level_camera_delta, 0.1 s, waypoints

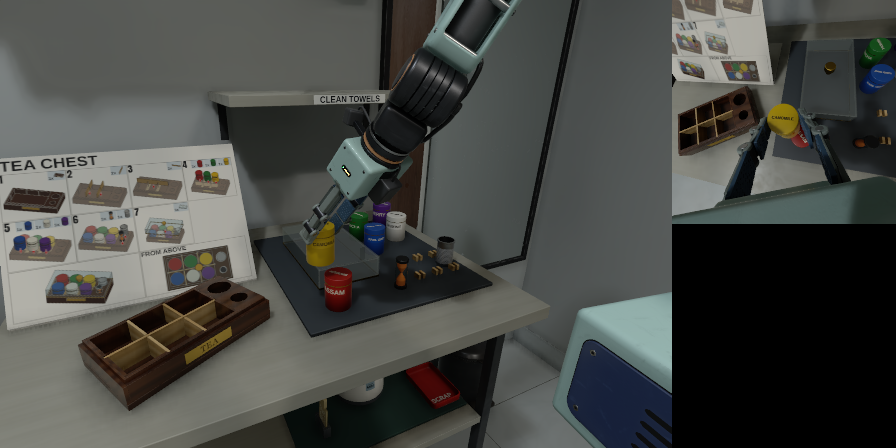R -20 226 569, -44 78 44, 71 0 71, 48. Camera 393, 0 36 93, 100 0 0

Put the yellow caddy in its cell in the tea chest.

R423500485500502500490
